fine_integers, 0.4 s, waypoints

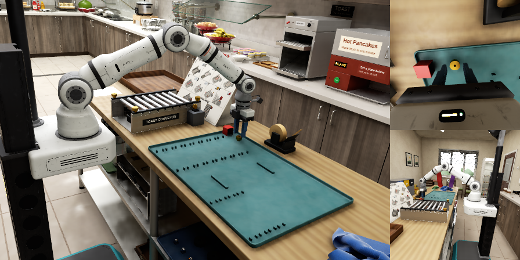R 718 -162 44, 0 0 -100, -2 -100 0, 40. Base. Camera -242 -1178 635, 53 75 -39, 83 -55 6
71768,-16216,4396,-31412,359,-57,3968,0,0,0

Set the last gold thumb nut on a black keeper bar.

71736,-16205,2467,-31399,221,-30,3968,5,1,-2
